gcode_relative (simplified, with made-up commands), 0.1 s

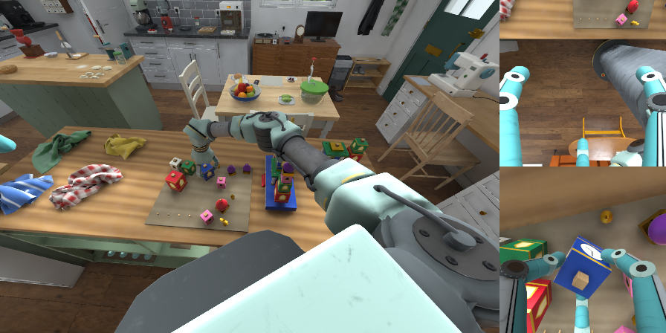R 636 -66 68, 13 4 -99, -94 -31 -13, 54, tips 0 -33 145, 32 18 150, -32 17 150. L 371 261 532, 0 0 -100, 0 -100 0, 142, tips 0 82 147, 71 -41 147, -71 -41 147. Base. Head -26 49. Camera 97 -32 670, 58 -28 -76, -44 -90 0

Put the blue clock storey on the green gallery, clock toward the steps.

T1 G91 G1 X-2.2 Y-4.4 Z22.1 A-0.1 B0.2 C-2.8 S39.2
